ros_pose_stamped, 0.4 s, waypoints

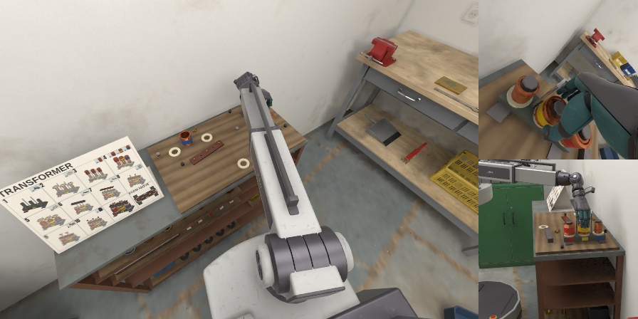R 790 -220 110, 0 0 -100, 35 -94 0, 70, tips 15 5 122, 21 90 123, 4 90 123, -12 90 120, -28 90 104. Base. Camera 22 148 837, 54 -18 -82, -32 -95 0
pose: {position: {x: 0.7895, y: -0.2199, z: 0.1095}, orientation: {x: 0.985, y: 0.175, z: -0.001, w: 0.002}}
gripper: {position: 0.0699}
thumb: {thumb_x: 0.0149, thumb_y: 0.0050, thumb_z: 0.1220}
index: {index_x: 0.0208, index_y: 0.0900, index_z: 0.1226}
middle: {middle_x: 0.0038, middle_y: 0.0898, middle_z: 0.1232}
ring: {ring_x: -0.0125, ring_y: 0.0900, ring_z: 0.1197}
little: {little_x: -0.0275, little_y: 0.0901, little_z: 0.1039}
base: {forward: 0.0000, left: 0.0000, turn_left: 0.000}

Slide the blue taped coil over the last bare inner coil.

pose: {position: {x: 0.7882, y: -0.2058, z: 0.1701}, orientation: {x: 0.985, y: 0.175, z: 0.000, w: 0.002}}
gripper: {position: 0.0701}
thumb: {thumb_x: 0.0152, thumb_y: 0.0046, thumb_z: 0.1222}
index: {index_x: 0.0207, index_y: 0.0891, index_z: 0.1229}
middle: {middle_x: 0.0039, middle_y: 0.0905, middle_z: 0.1232}
ring: {ring_x: -0.0124, ring_y: 0.0894, ring_z: 0.1197}
little: {little_x: -0.0275, little_y: 0.0899, little_z: 0.1044}
base: {forward: 0.0002, left: 0.0002, turn_left: 0.000}
